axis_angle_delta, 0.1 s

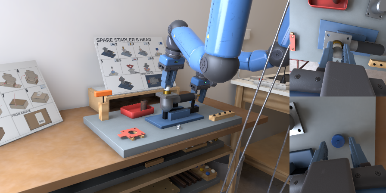R 523 -161 71, 20 -1 -98, -2 -100 0, 50. L 465 86 194, 25 -2 -97, -2 -100 1, 23. Base. Camera -310 746 419, 79 -56 -27, -57 -82 2

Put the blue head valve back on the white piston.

right position: 0.0 0.0 0.0
left position: 0.2 0.0 -0.5; rotation: 0.07 1.00 0.00 2.5; gripper: 0.0
base: 0.0 0.0 0.0
